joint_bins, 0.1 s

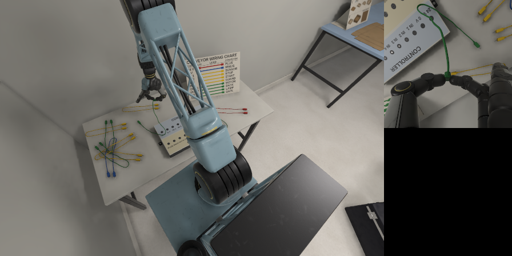R joints 5 45 -6 101 12 40 -64, 715 -79 173, -6 8 -99, 71 71 1, 6, tips 0 -17 157, 30 107 171, 0 13 159, -30 95 176. Torso joints 635. Base. Head -37 58. Camera -4 162 972, 43 -32 -85, -60 -80 0

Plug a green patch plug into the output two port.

138 133 130 120 134 145 128 0 128 128 128 128 128 128 128 128 128 128 128 128 128 128 128 128 128 128
